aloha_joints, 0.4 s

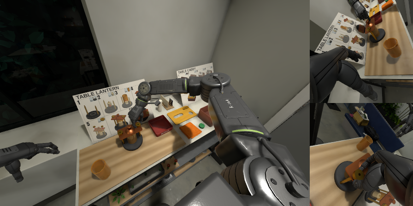R joints 96 44 -108 90 131 -64 -78, 488 -136 137, 0 -1 -100, -35 94 -1, 15, tips 12 21 105, 14 58 106, 5 37 53, -8 36 47, -18 35 43. L joints 119 76 -120 121 107 -50 -20, 439 235 206, 0 0 -100, -53 85 0, 81, tips 13 11 103, 20 -89 104, 5 -90 105, -9 -34 55, -18 -33 50. Torso joints 771. Base. Camera 129 -41 591, 67 -37 -64, -49 -87 0
[2.080, 1.323, -2.095, 2.114, 1.865, -0.866, -0.345, 1.00, 0.013, 0.011, 0.103, 0.020, -0.089, 0.104, 0.005, -0.090, 0.105, -0.009, -0.034, 0.055, -0.018, -0.033, 0.050, 1.667, 0.763, -1.884, 1.575, 2.283, -1.114, -1.363, 0.18, 0.012, 0.021, 0.105, 0.014, 0.058, 0.106, 0.005, 0.037, 0.053, -0.008, 0.036, 0.047, -0.018, 0.035, 0.043, 0.771, 0.000, 0.000, 0.000]

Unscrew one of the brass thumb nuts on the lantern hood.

[2.079, 1.322, -2.096, 2.112, 1.865, -0.865, -0.347, 1.00, 0.013, 0.010, 0.103, 0.020, -0.089, 0.104, 0.005, -0.090, 0.105, -0.009, -0.034, 0.055, -0.018, -0.033, 0.050, 1.971, 0.862, -2.266, 1.958, 1.750, -0.486, -0.116, 0.22, 0.013, 0.019, 0.105, 0.014, 0.060, 0.106, 0.005, 0.037, 0.053, -0.008, 0.035, 0.047, -0.018, 0.035, 0.043, 0.771, 0.000, 0.000, 0.000]
